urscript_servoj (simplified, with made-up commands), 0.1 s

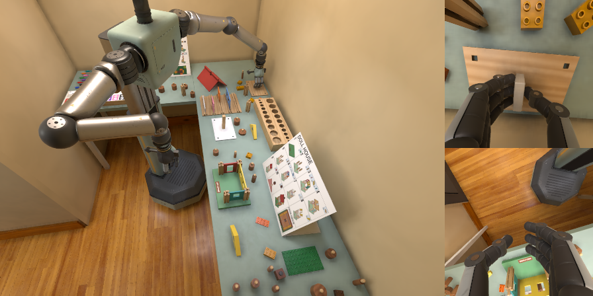R joints 93 87 -112 138 -77 -14 34, 297 -372 190, 0 0 -100, -25 97 0, 20, tips 0 -20 145, 23 18 146, 0 18 147, -23 18 146. L joints 72 59 -120 42 -48 25 26, 466 671 41, 1 -1 -100, -51 86 -1, 14, tips 0 16 146, 23 -15 147, 0 -15 147, -23 -15 147. Torso joints 844. Base. Camera 712 -816 1035, -21 59 -78, 93 36 2
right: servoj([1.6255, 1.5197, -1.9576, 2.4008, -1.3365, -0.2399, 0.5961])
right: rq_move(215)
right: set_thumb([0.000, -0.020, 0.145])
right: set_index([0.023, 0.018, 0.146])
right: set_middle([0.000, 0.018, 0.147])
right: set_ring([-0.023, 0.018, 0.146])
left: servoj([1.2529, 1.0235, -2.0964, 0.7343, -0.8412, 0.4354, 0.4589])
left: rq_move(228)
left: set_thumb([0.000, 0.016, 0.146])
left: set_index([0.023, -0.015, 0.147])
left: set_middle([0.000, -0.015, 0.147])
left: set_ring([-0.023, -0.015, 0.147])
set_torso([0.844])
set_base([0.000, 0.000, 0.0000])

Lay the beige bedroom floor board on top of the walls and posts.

right: rq_move(213)
right: set_thumb([0.000, -0.020, 0.144])
right: set_ring([-0.023, 0.017, 0.146])
left: rq_move(255)
left: set_thumb([0.000, -0.006, 0.134])
left: set_index([0.023, -0.003, 0.142])
left: set_middle([0.000, -0.004, 0.142])
left: set_ring([-0.023, -0.004, 0.142])
set_base([0.000, 0.000, -0.0002])
